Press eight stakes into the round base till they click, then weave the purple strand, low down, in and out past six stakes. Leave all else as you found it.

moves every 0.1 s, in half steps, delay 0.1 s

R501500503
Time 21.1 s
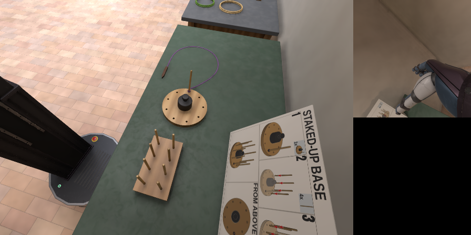C559 R423571218600505506506513401081t513490603i518589604m503590605r489590602l476588586e322602251

hold
Ri501500500r500491501l500498501
Rm501500500r500464495l502480506
Ri502500500m502500500r502446473l505455497
Rr502456456l506448473
Rl504466460
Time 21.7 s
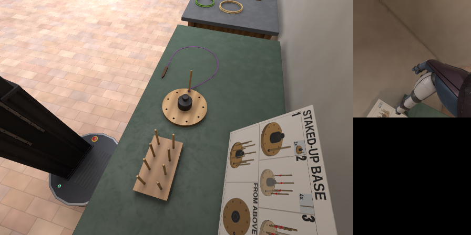C559 R423571218600505506506513401081t513490603i519589604m504590605r489554597l478567591e322602251

hold
Rl500500487
Rt500501500i500499500m500499500r500500495l500501495
R502496501t500512501i500485501m500488500
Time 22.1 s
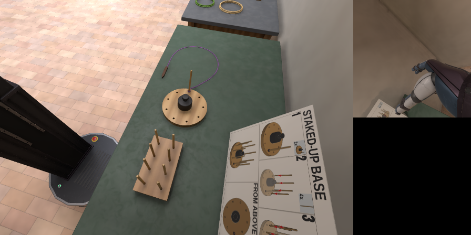C559 R423571218600505506506513401081t513489603i520589604m505590605r491533559l482532552e322602251

R502490501
R501488503t500514501i500487500m500488500
R501494503t500512500i500489500m500488500
Rt500513500i500488500m500488500
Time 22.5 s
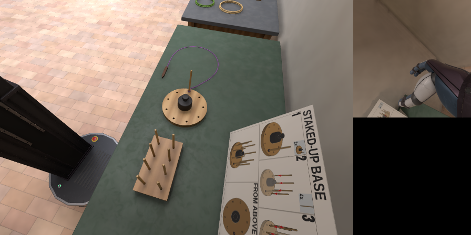C559 R423570218600505506506513401059t513503605i520573605m505577605r491533555l482533550e323602250

Rt500513500i500488500m500488500
Rt500512500i500488500m500488500
Rt500510500i500495500m500489500
Rt500503500i500495500m500495500
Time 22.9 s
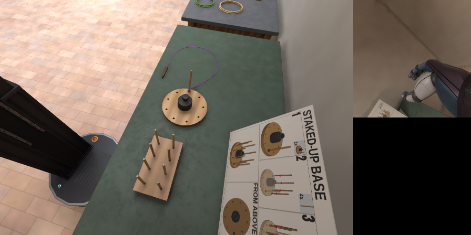C559 R423570218600505506506513401029t513518605i520558605m505561606r491533555l482533550e323602250

R503500503t500503500m500496500
Rt500503499i500497499m500498499
R503498503t501512497i499494498m500493498r500501498l501500499
Rt500504499i500498499m500498499r500501500l501500500
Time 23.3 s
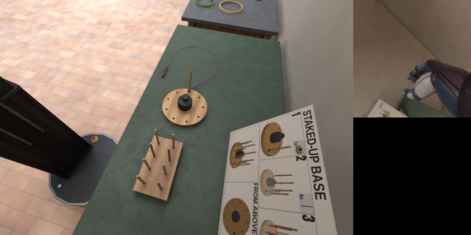C559 R423570218600505506506513401021t513522605i520555605m505556605r491533555l482533550e323602250

Rt501508498i500496499m500496499r500501498l500500499
Rt499495501i501503501m500503501r500500501l500500501
hold
Rt499494502m500503501 B501505502
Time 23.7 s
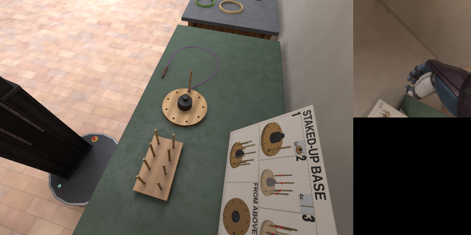C559 R423569218600505506506513401015t513526603i520554605m505554605r491534555l482533550e323602250

B502513504
B503522507
B503530511
B504538514
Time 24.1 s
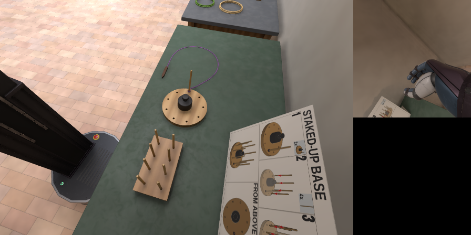C559 R428569225600505508507513401019t512523605i520555605m505555605r491534555l482533550e327602254

B505546516
B506552518
B507558520
B507563522
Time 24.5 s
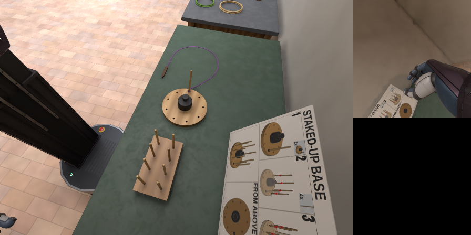C559 R443569247599505513512513402019t512523605i520555605m505555605r491534555l482533550e340602270

B507567523
B507569524
B507571525
B508572525
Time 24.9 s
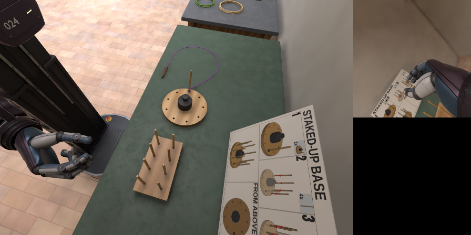C559 R465569284598505521520513403019t512523605i520555605m505555605r491534555l482533550e361602301

B508572525
B507569524
B507566523
B507562521
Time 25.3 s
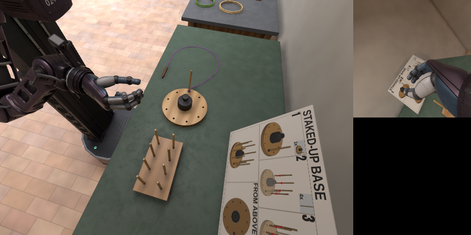C559 R481569315596505527526513404019t512523605i520555605m505555605r491534555l482533550e374602322

B507558520
B506552518
B505546516
B504539514
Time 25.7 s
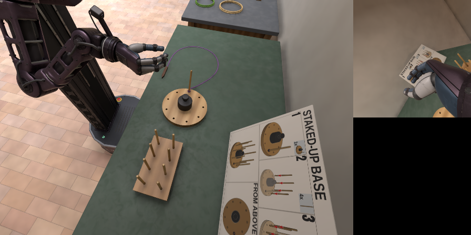C559 R494569347594505533532513406019t512523605i520555605m505555605r491534555l482533550e389602350

B504531511
B503522508
B501513504
hold
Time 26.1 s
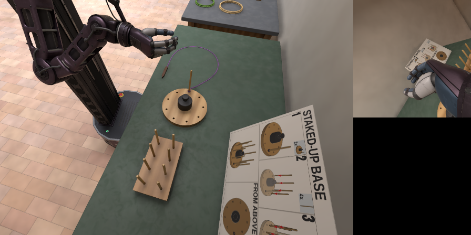C559 R498569359594505535534512407019t512523605i520555605m505555605r491534555l482533550e393602359

hold
hold
hold
hold
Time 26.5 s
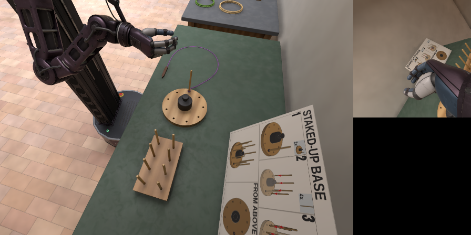C559 R498570358594505535534513407019t512523605i520555605m505555605r491534555l482533550e393602360

hold
hold
hold
R501500503
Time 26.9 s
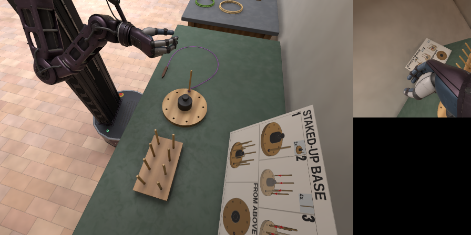C559 R498569359593505535534513407019t512523605i520555605m505555605r491534555l482533550e393602360

R505498509497498501500
R517496521493492501500
R529494537487484505500
R543494552479476508500e540472450
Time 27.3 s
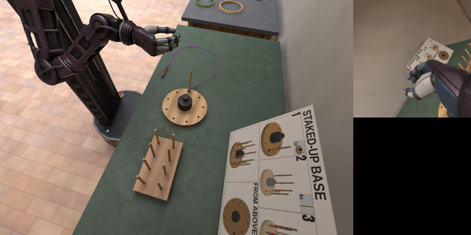C559 R501569363591508540539509408019t512523605i520555605m505555605r491534555l482533550e396601358

R548496563470470513500e552456433
R549502566462466516500e558442423
R546512560453466521500e560428419
R536524542443468525500e555410415
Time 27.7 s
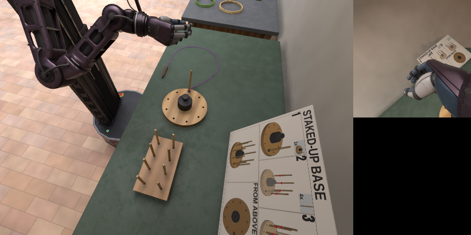C559 R510570376579529554558492419019t512523605i520555605m505555605r491534555l482533550e408591345

R527538514436474531500e546392416
R516548474432482535500e531380420
R502550431430492539500e513372427
R485548391432502540500e494366436
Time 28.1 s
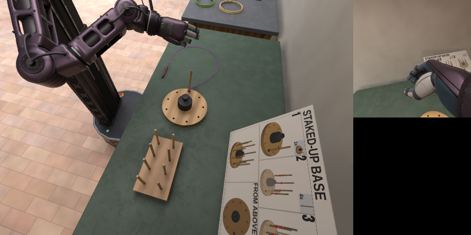C559 R513580371561568541572473436019t512523605i520555605m505555605r491534555l482533550e415569329

R468538356436510540500e473372448
R451526336443518538500e457388463
R435516331451524537500e448402475
R423508339459528532500e444418484
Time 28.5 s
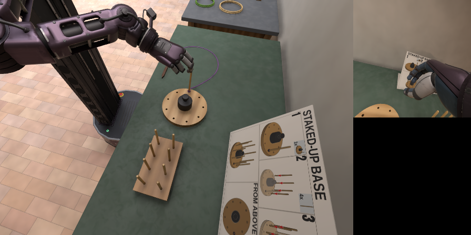C559 R506587343545589507573468440019t512523605i520555605m505555605r491534555l482533550e411550322

R418500356468528527500
R421498382477526523500
R434498413485520519500
R455498445490514513500
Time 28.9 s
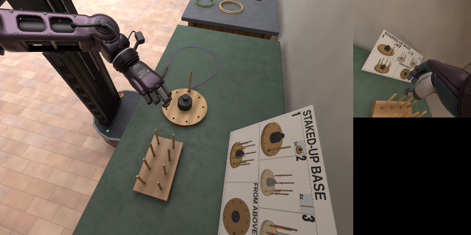C559 R488588312525595480567468433019t512523605i520555605m505555605r491534555l482533550e397535320

R476500474495508506500
hold
hold
hold
hold
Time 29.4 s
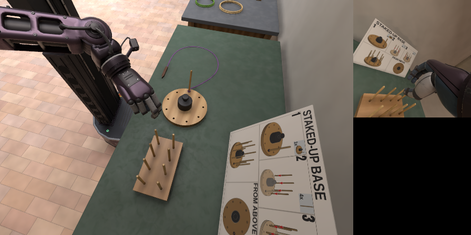C559 R485588308522595477566468431019t512523605i520555605m505555605r491534555l482533550e396533320

R498508504
R498520504
R496542505
R494560504500502500500
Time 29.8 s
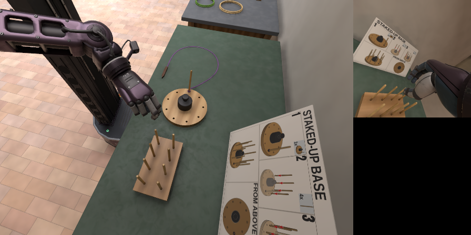C559 R484592308522595477566468432019t512523605i520555605m505555605r491534555l482533550e397534320

R489570504
R492568503
R494552504
R495532502
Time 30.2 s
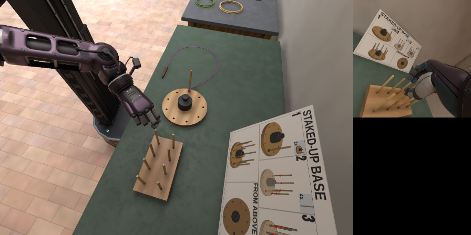C559 R483604308522595477565469431019t512523605i520555605m505555605r491534555l482533550e399538320

R498514504
hold
hold
R499498502
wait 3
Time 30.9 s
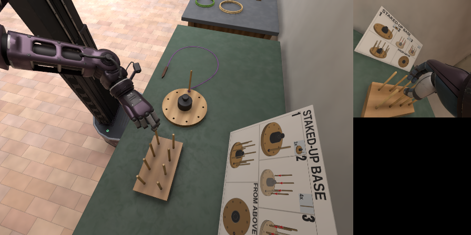C559 R482607309522595477565468431019t512523605i520555605m505555605r491534555l482533550e400539320

R503508503
R504518506
R505532509
R506542511
R503544508
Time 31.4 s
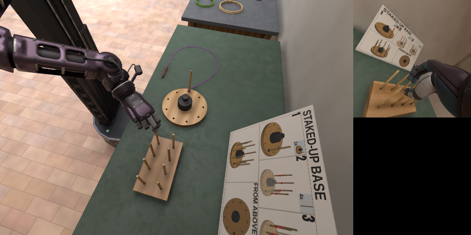C559 R483612309522595477565468431019t512523605i520555605m505555605r491534555l482533550e402543321

R502540505
R501532503
R499526502
R499514502
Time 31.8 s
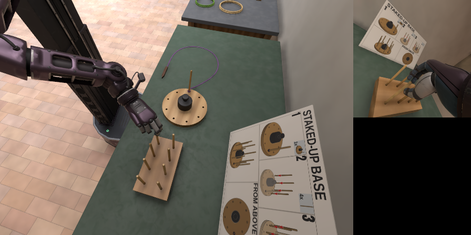C559 R483619310522595477565468431019t512523605i520555605m505555605r491534555l482533550e404547321

hold
hold
Rt500506500i500496500m500495500
hold
Rt500506500i500496500m500495500
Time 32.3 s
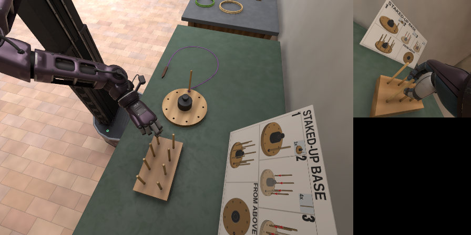C559 R483621310522595477565468431015t512525605i520553605m505553605r491534555l482533550e405548321

Rt500506500i500496500m500495500
Rt500505500i500496500m500495500
Rt500506500i500496500m500495500
Rt500506500i500495500m500495500
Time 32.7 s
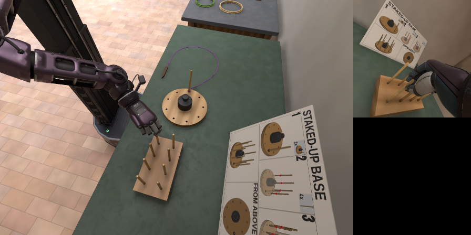C559 R483621310522595477565468431003t512532605i520548605m505547605r491534555l482533550e405548321

Rt500503499i499499500m500499500
Rt501505498i499498499m500499499r500500499l500500499
Rr500500498l500500498
R501498503t501507498i499494499m500496499
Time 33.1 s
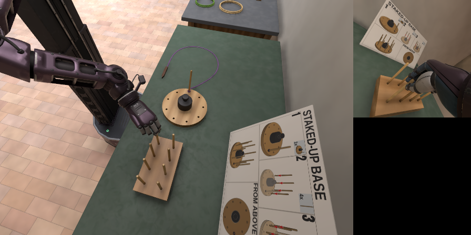C559 R483621310522595477565468431000t512534605i520548606m505546605r492534555l482533550e405548321

R501486503i499494499r500500498l500500498
R501470503
R502444505
R504424515t501507498i499496499r500501498l501501499
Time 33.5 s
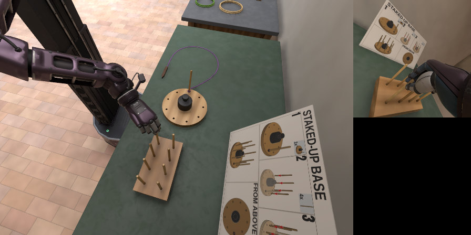C559 R483618310522595477565468431000t513534605i521547606m505544606r492534553l482533548e404546321

R511432544501490503500
R520456577503478503500
R528476600503472503500
R533484609501470503500
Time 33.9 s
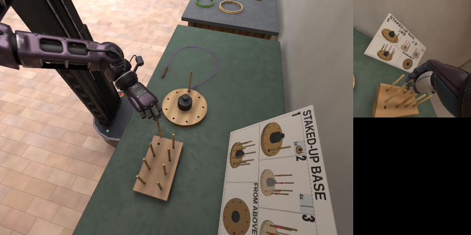C559 R486605321522595480572470437000t513534605i521547606m505544605r492535551l482534546e403543320

R532486611501470503500
R532486611503470503500
R532486611503470503500e544530509
R530488610503472503500e550530511
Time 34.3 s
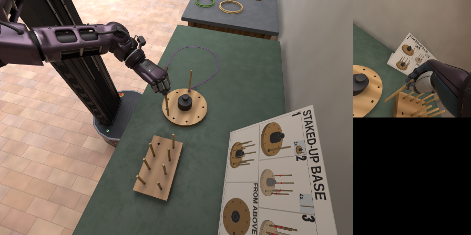C559 R492603343524596486584473453000t513535605i521547606m505544605r492535551l482534546e410549322

R531492608503472503500
R530502605503472503500
R529522598501474503500
R525540586501478503500
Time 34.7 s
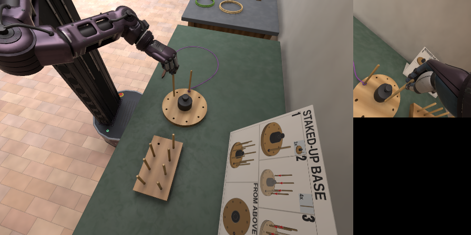C559 R498602362523597492591475468000t513535605i521547606m505544605r492535551l482534546e419555325

R520548564501482503500
R514542541502488501500
R505538522
R500532511
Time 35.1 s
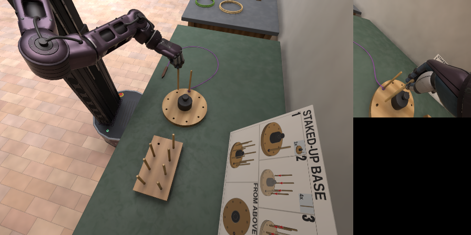C559 R502611376523597495595477480000t513535605i521547606m505544605r492535551l482534546e427565331

R498518504
hold
hold
hold
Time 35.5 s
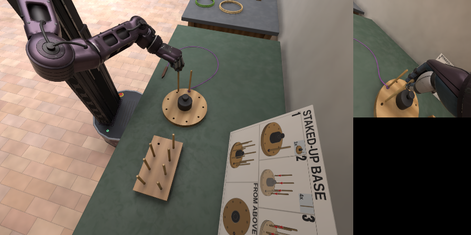C559 R502614377523597495595477480000t513535605i521547606m505544605r492535551l482534546e427566331

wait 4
R500498500
hold
hold
hold
R498500504
R495504506
R492508508
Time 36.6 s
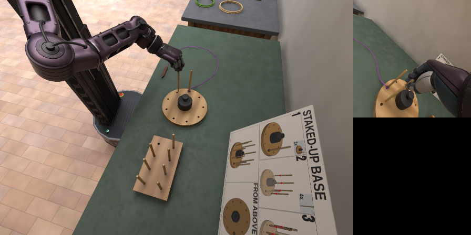C559 R502614376523597495595477480000t513535605i521547606m505544605r492535551l482534546e427566331

R492508508
R493508506
R496510505
R498512504
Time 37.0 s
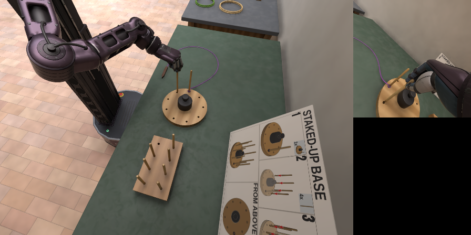C559 R501616377523597495595477480000t513535605i521547606m505544605r492535551l482534546e426567331

R499512502
R499512502e503496499
R500510500501500503500e503496499
R503510499e503498499
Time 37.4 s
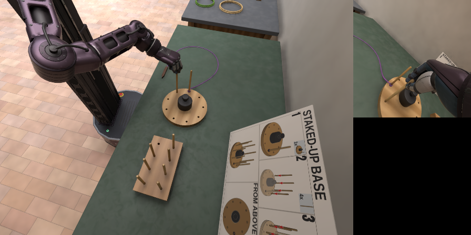C559 R501619377523597495595477480000t513535605i521547606m505544605r492535551l482534546e426568332

R503510499503500503500
R503510499
R502510501
R501512503
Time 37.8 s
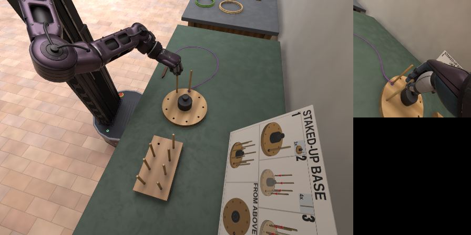C559 R501621377521598497596479480000t513535605i521547606m505543605r492535551l482534546e427568332

R499512502
R499510502
R501498503
hold
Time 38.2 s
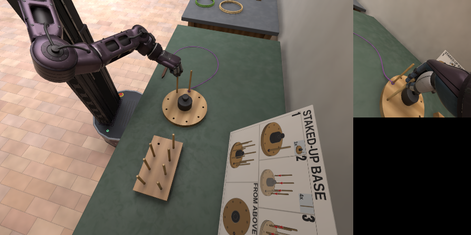C559 R501622377521598497596479480000t513536604i521547606m505542605r492535551l482534546e427568332

hold
hold
R499498502
hold
Rt500504499i499497499m500501500
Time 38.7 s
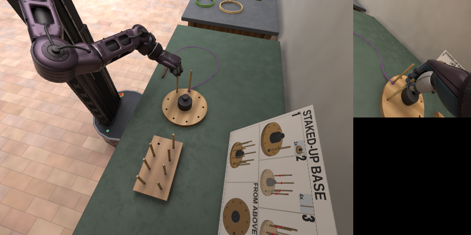C559 R501622377521598497596479480000t513536605i521547606m505542605r492535551l482534546e427568332

Rt500497500i499502499m500506500r500500502l500500501
Rt500490500i500506499m500511500l500499502
Rt500488500i500508499m500512501r500500503l500499503
Rt500489500i500507500m500511501
Rt500494500m500505500
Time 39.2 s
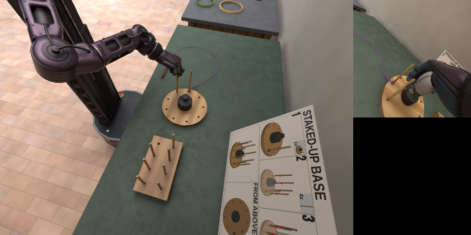C559 R501622377521598497596479480014t513527605i521553605m505553605r492534554l482533549e427568332

Rt500498500i499501500m500501500r500500501l500500501
Rr500499501
R499494502
R499482502
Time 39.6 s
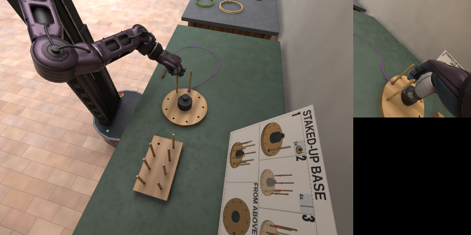C559 R501621377521598497596479480020t513523605i520555605m505556605r492534555l482533550e427568332

R499462502
R499438502
R499426488498502499500
R497432463498508499500
